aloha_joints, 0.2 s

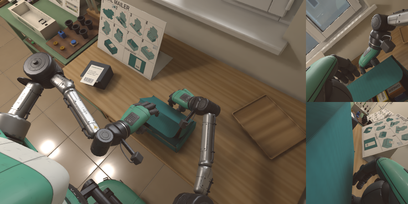R joints 72 16 -56 56 96 -64 -61, 622 15 60, 3 24 -97, 13 96 24, 17, tips 15 31 124, 24 62 125, 6 63 125, -10 40 66, -21 39 60. L joints 106 28 -94 131 37 -101 101, 456 3 200, 37 3 -93, -93 -4 -37, 53, tips 14 -13 124, 21 -80 125, 4 -80 125, -12 -81 122, -27 -83 109. Torso joints 204. Base. Camera 267 -259 870, 33 39 -86, 65 -75 -9
[1.858, 0.497, -1.642, 2.294, 0.643, -1.759, 1.770, 0.55, 0.014, -0.013, 0.124, 0.021, -0.080, 0.125, 0.004, -0.080, 0.125, -0.012, -0.081, 0.122, -0.027, -0.083, 0.109, 1.254, 0.284, -0.970, 0.983, 1.679, -1.123, -1.056, 0.18, 0.015, 0.031, 0.124, 0.024, 0.062, 0.125, 0.006, 0.063, 0.125, -0.010, 0.040, 0.066, -0.021, 0.039, 0.060, 0.204, 0.000, 0.000, 0.000]

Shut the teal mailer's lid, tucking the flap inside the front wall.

[1.877, 0.518, -1.638, 2.245, 0.681, -1.698, 1.730, 0.55, 0.014, -0.013, 0.124, 0.021, -0.081, 0.125, 0.004, -0.080, 0.125, -0.013, -0.081, 0.122, -0.027, -0.083, 0.110, 1.257, 0.286, -0.969, 0.989, 1.678, -1.125, -1.051, 0.17, 0.015, 0.031, 0.124, 0.024, 0.063, 0.125, 0.006, 0.062, 0.125, -0.010, 0.040, 0.066, -0.022, 0.039, 0.059, 0.203, 0.000, 0.000, 0.000]
